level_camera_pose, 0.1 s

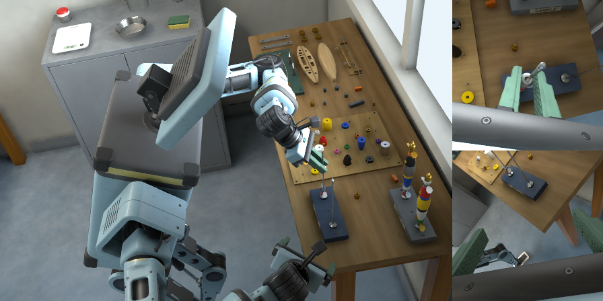R 36 1055 695, 28 60 75, 82 26 -51, 110. L 111 1102 1019, 61 78 -15, -27 2 -96, 17. Base. Camera 2126, -11 70 71, 99 15 0
R509764424528560575582526449110 L528776505561578485473502404017 B500500500

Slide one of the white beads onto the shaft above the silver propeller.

L528786505561578485473502404013
